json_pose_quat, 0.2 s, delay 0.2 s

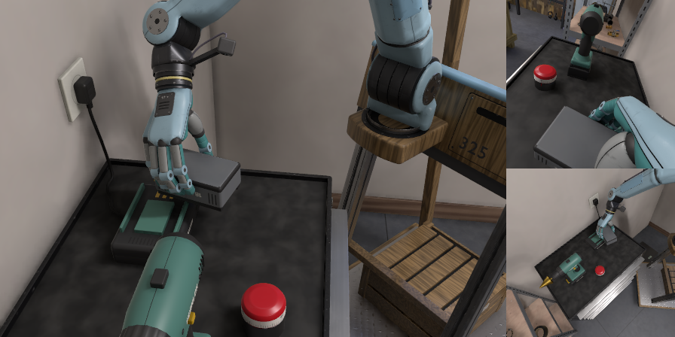R 727 -72 114, -18 27 -94, 84 54 0, 70, tips 15 2 125, 21 88 126, 4 87 125, -12 86 121, -28 86 109. Camera 1039 496 610, -48 -63 -61, -80 60 0
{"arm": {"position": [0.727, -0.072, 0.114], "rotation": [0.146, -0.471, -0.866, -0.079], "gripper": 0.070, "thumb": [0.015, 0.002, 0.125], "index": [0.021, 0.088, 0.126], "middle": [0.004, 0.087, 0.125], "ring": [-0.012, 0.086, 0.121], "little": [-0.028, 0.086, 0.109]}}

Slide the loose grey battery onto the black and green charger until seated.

{"arm": {"position": [0.737, -0.098, 0.114], "rotation": [0.122, -0.658, -0.734, -0.110], "gripper": 0.056, "thumb": [0.015, 0.034, 0.122], "index": [0.021, 0.071, 0.124], "middle": [0.004, 0.077, 0.124], "ring": [-0.012, 0.082, 0.122], "little": [-0.028, 0.085, 0.109]}}
